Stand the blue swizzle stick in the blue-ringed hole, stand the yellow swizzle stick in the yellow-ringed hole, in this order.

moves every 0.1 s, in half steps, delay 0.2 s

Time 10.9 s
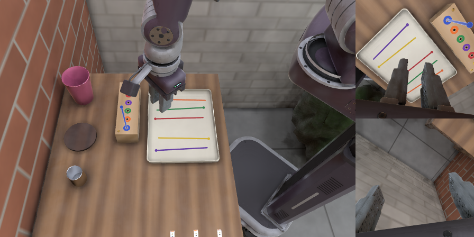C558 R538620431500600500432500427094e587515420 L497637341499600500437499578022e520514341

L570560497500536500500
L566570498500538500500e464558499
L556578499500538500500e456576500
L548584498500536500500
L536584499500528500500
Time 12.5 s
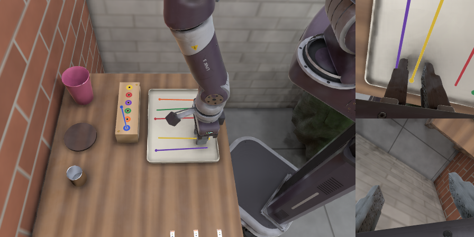C558 R538620431499600500432500427094e587515420 L523675340500600500486500599022e506550341

L502508502
L502508502
L500508500
L500508500
L502508500
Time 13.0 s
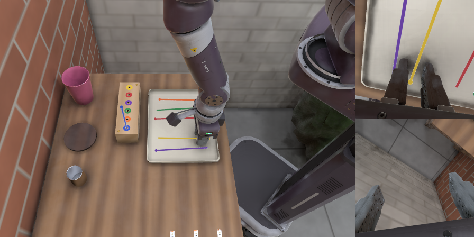C558 R538620431499600500432500427094e587515420 L524677341501600500487500599022e506553342

L502508500
L502508500
L502502500
hold
L500502500
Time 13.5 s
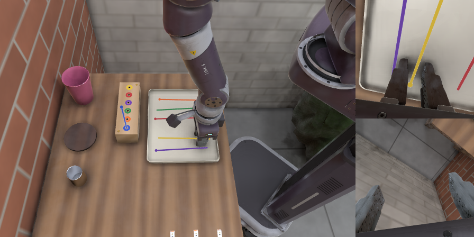C558 R538620431499600500432500427094e587515420 L524678341500600500487500599022e506554341

hold
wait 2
L500500500
L500500500500500500478
hold
hold
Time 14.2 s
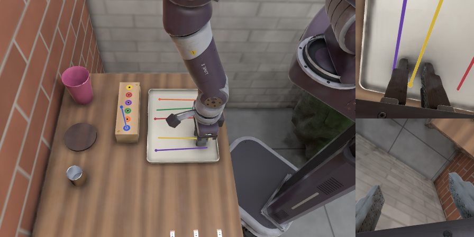C558 R538620431499600500432500427094e587515420 L523678341500600500487500599020e506554341

hold
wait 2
L495482507
L488462514500494502500
L480450519500476500500
L476448521500458500500
